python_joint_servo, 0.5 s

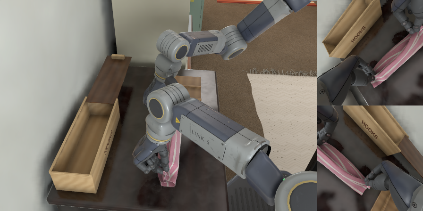R joints 4 44 -51 78 26 -96 40, 483 2 36, -42 -5 -91, 90 11 -42, 0, tips 15 42 126, 24 47 125, 8 51 127, -10 43 56, -22 42 51. L joints 49 66 -93 91 59 -77 32, 476 201 35, -42 8 -91, -89 18 42, 0, tips 16 -40 126, 24 -51 125, 7 -51 126, -10 -43 56, -22 -42 51. Torso joints 523. Base. Camera 443 651 626, 7 -76 -64, -100 -10 0
right.servo_j([0.077, 0.765, -0.890, 1.363, 0.454, -1.682, 0.692])
right.gripper.move(0.000)
right.move_thumb(0.015, 0.042, 0.126)
right.move_index(0.024, 0.047, 0.125)
right.move_middle(0.008, 0.051, 0.127)
right.move_ring(-0.010, 0.043, 0.056)
right.move_little(-0.022, 0.042, 0.051)
left.servo_j([0.850, 1.154, -1.619, 1.582, 1.034, -1.347, 0.566])
left.gripper.move(0.000)
left.move_thumb(0.016, -0.040, 0.126)
left.move_index(0.024, -0.051, 0.125)
left.move_middle(0.007, -0.051, 0.126)
left.move_ring(-0.010, -0.043, 0.056)
left.move_little(-0.022, -0.042, 0.051)
torso.move(0.523)
base.move(0.000, 0.000, 0.000)

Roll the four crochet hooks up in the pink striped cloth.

right.servo_j([0.068, 0.775, -0.880, 1.330, 0.468, -1.673, 0.680])
right.move_thumb(0.017, 0.060, 0.119)
right.move_index(0.021, 0.040, 0.122)
right.move_middle(0.006, 0.041, 0.121)
right.move_ring(-0.011, 0.042, 0.056)
right.move_little(-0.021, 0.041, 0.051)
left.servo_j([0.825, 1.157, -1.611, 1.548, 1.050, -1.357, 0.555])
left.move_thumb(0.017, -0.058, 0.119)
left.move_index(0.022, -0.045, 0.123)
left.move_middle(0.006, -0.041, 0.122)
